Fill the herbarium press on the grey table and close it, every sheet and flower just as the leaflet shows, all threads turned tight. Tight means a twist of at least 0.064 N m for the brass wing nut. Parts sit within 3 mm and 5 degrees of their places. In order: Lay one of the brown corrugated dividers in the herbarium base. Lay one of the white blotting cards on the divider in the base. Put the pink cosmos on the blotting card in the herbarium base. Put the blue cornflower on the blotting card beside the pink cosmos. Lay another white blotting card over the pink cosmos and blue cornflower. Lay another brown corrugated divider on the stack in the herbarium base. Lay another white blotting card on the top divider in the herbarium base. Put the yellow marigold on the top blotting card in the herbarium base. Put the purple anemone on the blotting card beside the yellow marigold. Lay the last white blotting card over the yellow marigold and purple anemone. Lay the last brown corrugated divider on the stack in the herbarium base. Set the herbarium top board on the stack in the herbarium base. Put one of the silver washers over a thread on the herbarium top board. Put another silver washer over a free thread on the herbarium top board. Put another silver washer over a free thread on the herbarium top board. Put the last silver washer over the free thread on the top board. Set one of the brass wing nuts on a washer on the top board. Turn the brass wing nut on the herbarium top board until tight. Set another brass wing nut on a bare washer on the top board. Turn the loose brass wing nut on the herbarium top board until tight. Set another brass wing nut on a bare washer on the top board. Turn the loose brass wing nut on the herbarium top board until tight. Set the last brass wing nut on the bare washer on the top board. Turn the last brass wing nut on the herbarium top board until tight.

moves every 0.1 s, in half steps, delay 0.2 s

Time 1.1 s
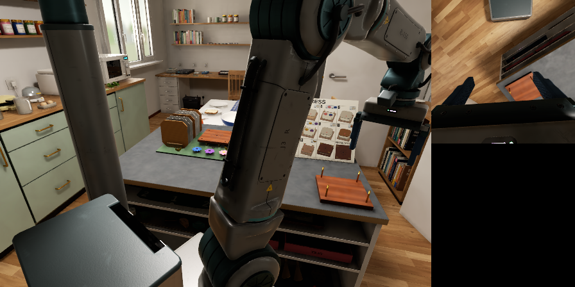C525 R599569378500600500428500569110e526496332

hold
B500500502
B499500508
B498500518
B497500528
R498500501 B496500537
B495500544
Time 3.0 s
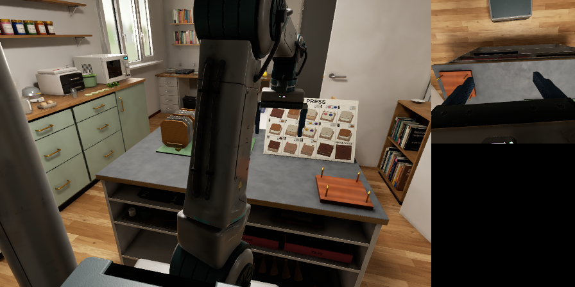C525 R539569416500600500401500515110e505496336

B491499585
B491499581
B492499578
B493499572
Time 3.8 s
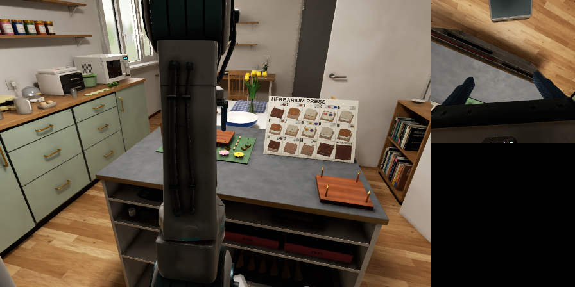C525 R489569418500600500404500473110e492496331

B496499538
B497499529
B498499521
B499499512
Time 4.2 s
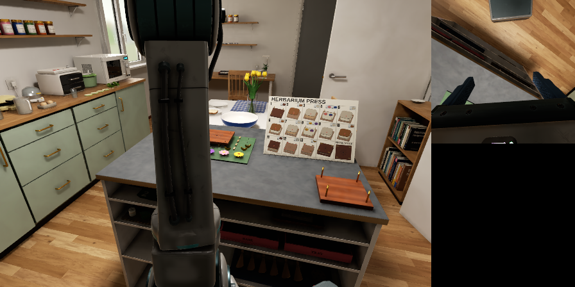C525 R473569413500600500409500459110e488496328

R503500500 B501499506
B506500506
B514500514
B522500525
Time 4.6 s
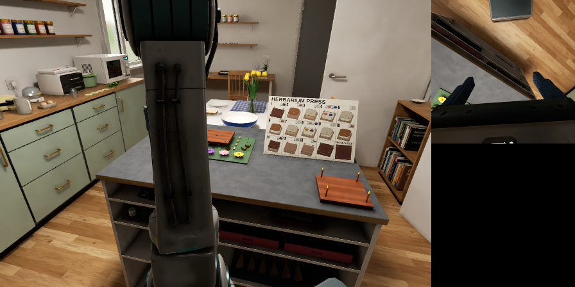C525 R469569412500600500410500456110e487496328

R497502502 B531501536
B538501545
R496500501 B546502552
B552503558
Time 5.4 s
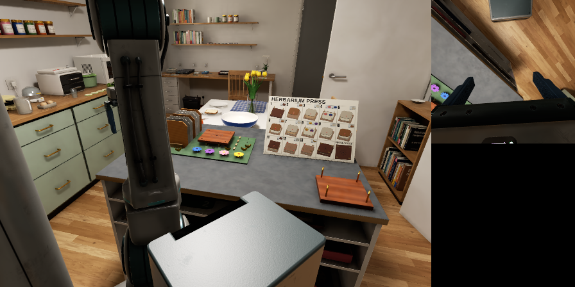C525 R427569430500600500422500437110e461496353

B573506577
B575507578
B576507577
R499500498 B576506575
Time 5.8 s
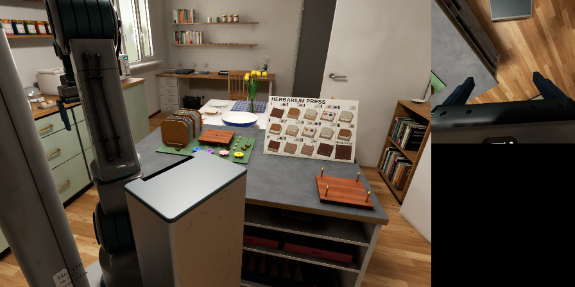C525 R385569437500600500437500422110e433496370

B574506572
B571506570
B568506569
B564505562
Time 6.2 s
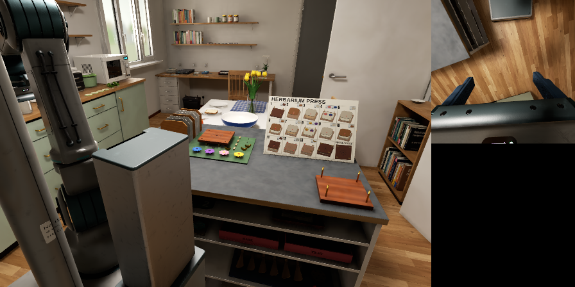C525 R339569435500600500456500410110e402496380

B559504556
B553504551
R503500500 B546503546
B539503538
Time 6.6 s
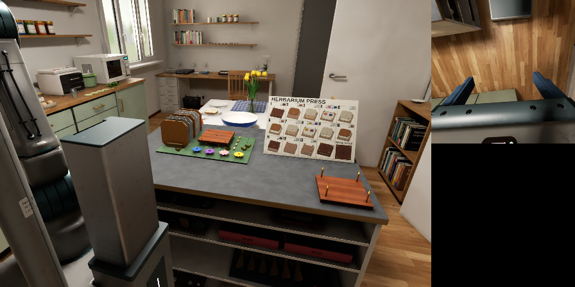C525 R303569426500600500473500404110e376496383

B532502529
B524502521
R501498502 B516501511
B507501503
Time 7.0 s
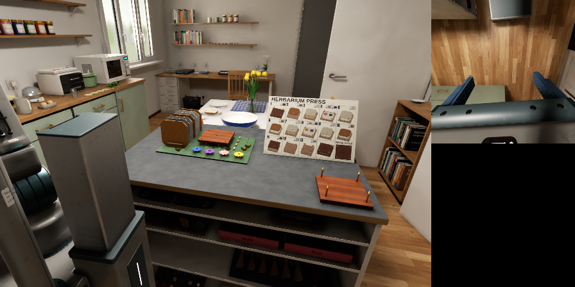C525 R282569417500600500485500401110e361496383

hold
R503500500
hold
hold
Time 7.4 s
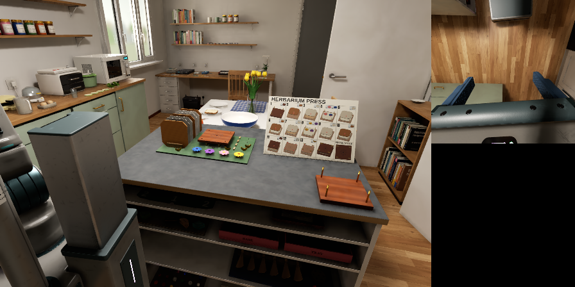C525 R279569417500600500485500401110e359496383

hold
hold
hold
hold
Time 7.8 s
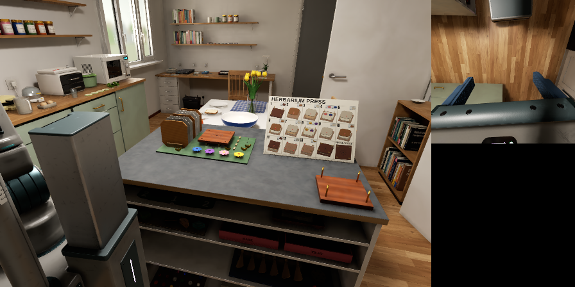C525 R279569416500600500486500401110e359496383

hold
B500500500
B503500497
B508500490
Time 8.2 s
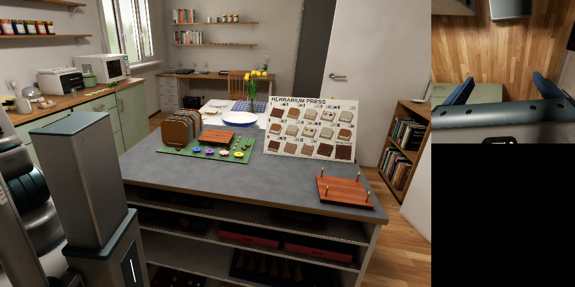C525 R279569416500600500486500401110e359496383

B516500479
B524499466
B531498455
R500500503 B537498445
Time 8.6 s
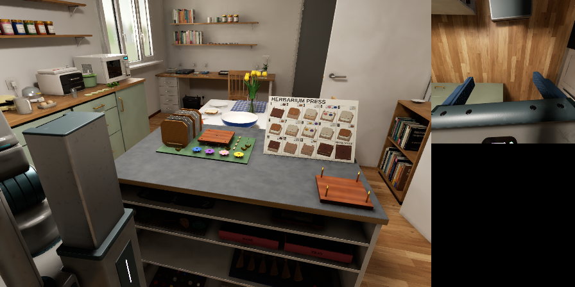C525 R275569420500600500483500401110e354496385

B544497439
R500500503 B550496432
B556495425
B560494421
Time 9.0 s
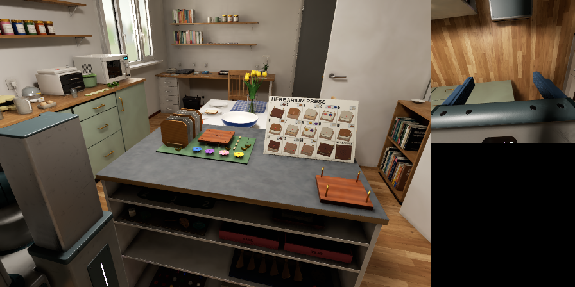C525 R266569440500600500469500405110e339496393

R501500502 B564493419
B568493416
B571492415
B573492414
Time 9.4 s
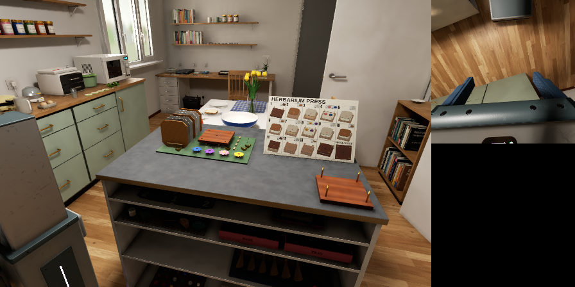C525 R259569472500600500448500415110e320496410

B574492414
B574492416
B574492416
B572492418
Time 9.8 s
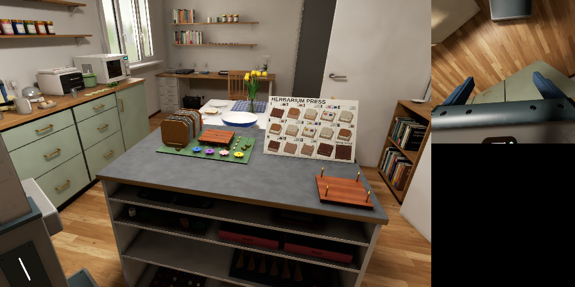C525 R259569510500600500428500430110e302496434

B570493422
B568493425
B565494428
B561495433
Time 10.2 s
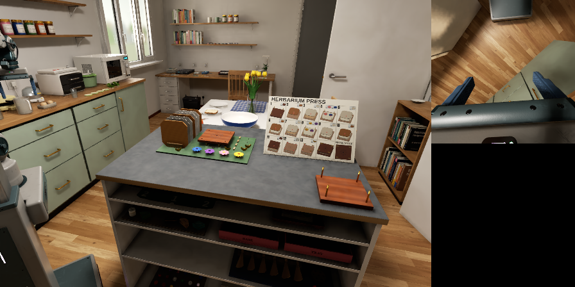C525 R268569545500600500414500450110e291496461

B555495440
B550496446
B544497453
R500500500 B538497463
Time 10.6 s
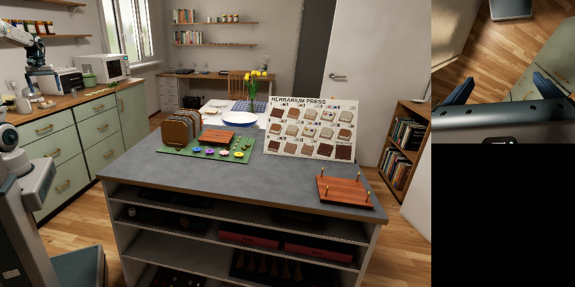C525 R282569571500600500405500468110e288496484

B531498470
B524498479
B517499489
R498498497 B510499496
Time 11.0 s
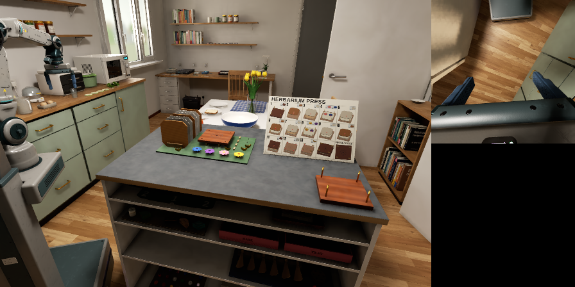C525 R292569585500600500402500479110e288496498

hold
hold
hold
hold
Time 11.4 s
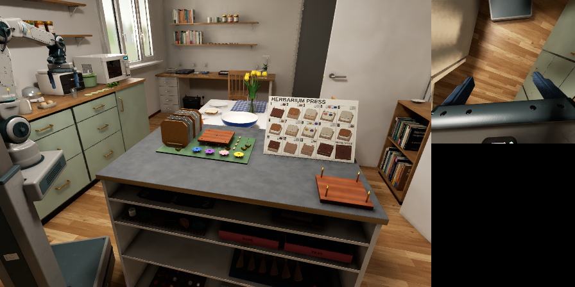C525 R291569587500600500402500479110e287496501

hold
hold
R500500500
hold
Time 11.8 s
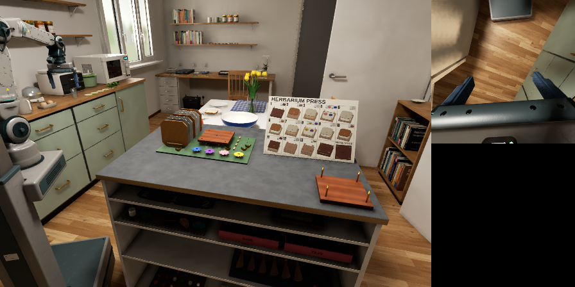C525 R291569587500600500402500480110e287496500

hold
hold
R534512502497492490460 B500500500
R572526505493486480460
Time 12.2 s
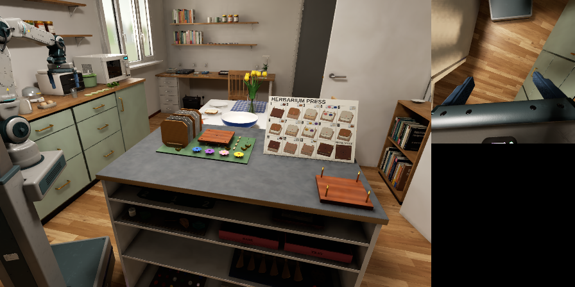C525 R292569587500600500402500480110e287496501

R608540510488478471460
R630548512485474464460
R638550510480472460461
R641550510478472461500
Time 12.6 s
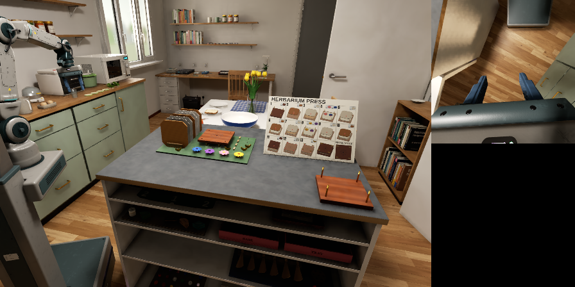C525 R311576589519598494407516466031e290498508

R641548510476472463500
R641548510475472461500
R640546512475474461500
R641546513474474462500
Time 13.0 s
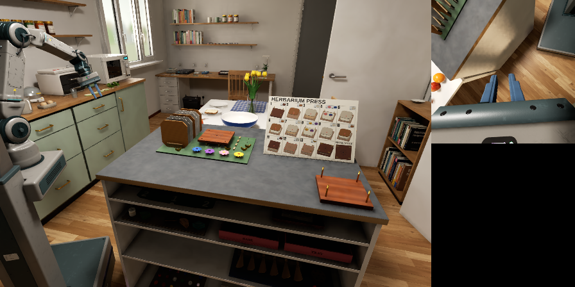C525 R340586591546587484423531445020e295503520

R640546512471476462500
R640546512469478463500
R638546513468480464500
R640544512465482464500e542570578
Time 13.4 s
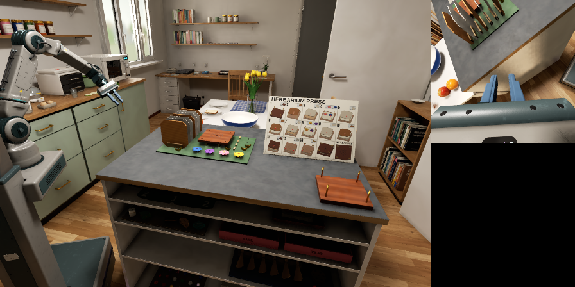C525 R368595593570568478442535426020e300512535

R637544511463484465500
R637544511463486465500
R637544514463486465500
R635542515461486465500
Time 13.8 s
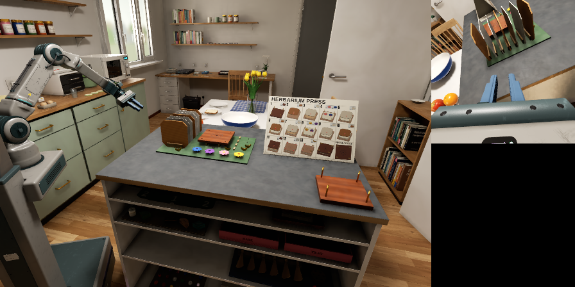C525 R396604596586543472459526413020e309528551

R635542512461488465500
R630540512462492466500
R611536511468494471500
R587528509473496478500
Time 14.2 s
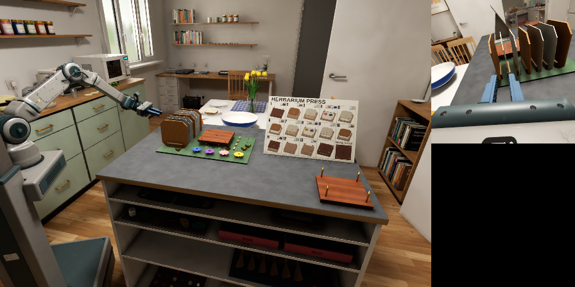C525 R424613598595514471469509405020e319553564

R549514505485498487500
hold
R501498502
hold
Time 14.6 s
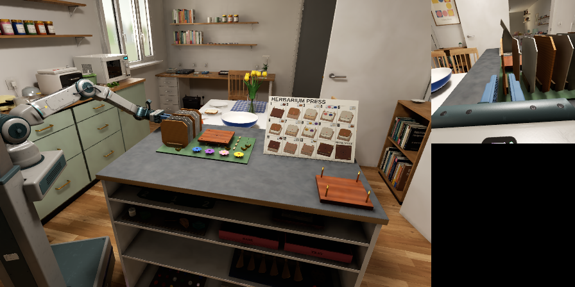C525 R435616600596500471471500404020e326568566

R503502498500500500497
R512508493
R524514489500500497500
R536518488
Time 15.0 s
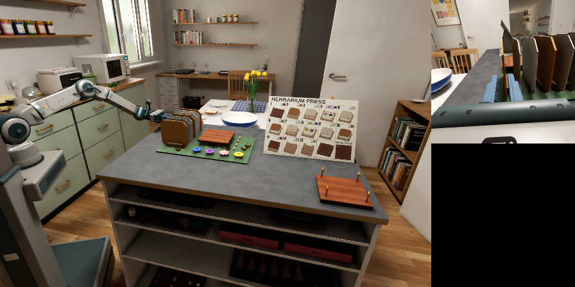C525 R436617599596500471471500404017e326569566

R540514487
R536506488500498500500
R528502491
R515500496
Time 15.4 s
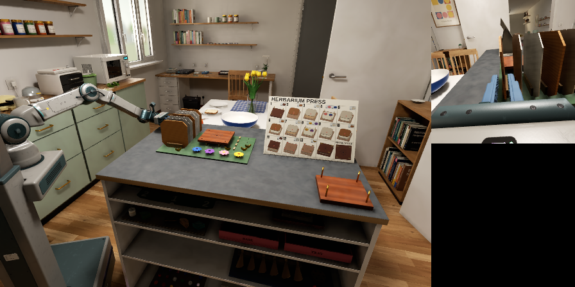C525 R444620597596499472472500404017e331574564

hold
hold
hold
R500500500500500500483
hold
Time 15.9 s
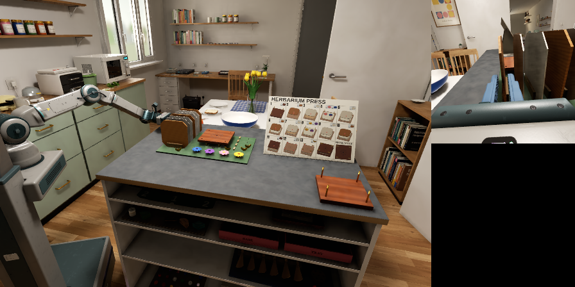C525 R446620596596499472472500404017e332574564

hold
hold
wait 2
R500482500e504484495
R498462501
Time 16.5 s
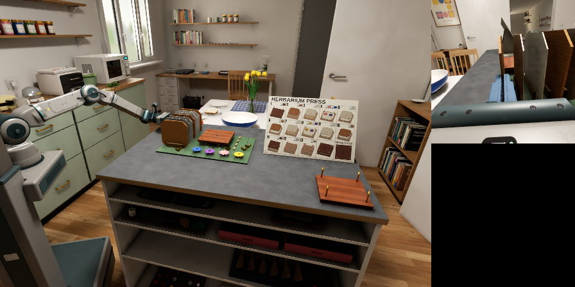C525 R446620596596499472472500404003e332574564

R500438500
R500428503496500501500
R511410512477496510500
R523398523455492520500
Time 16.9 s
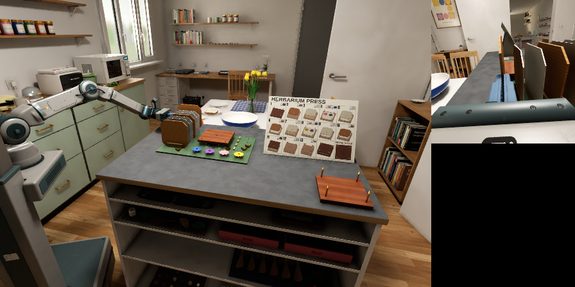C525 R446609596596499472472499404003e331566562

R528392524441488522500
R522400519439484522500
R509416498436484521500
R491436479433482521500
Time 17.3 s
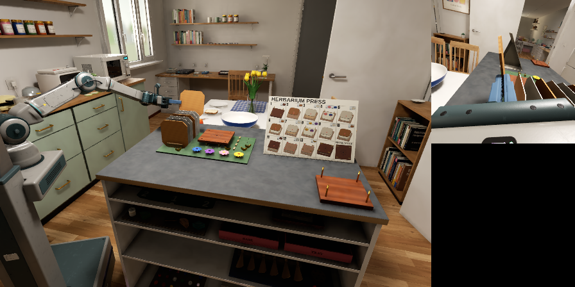C525 R450588601598504478481461410003e332555558

R471462452429482522500e463400458
R451482429427480520500e452392451
R439496411431480518500
R433504405437482516500
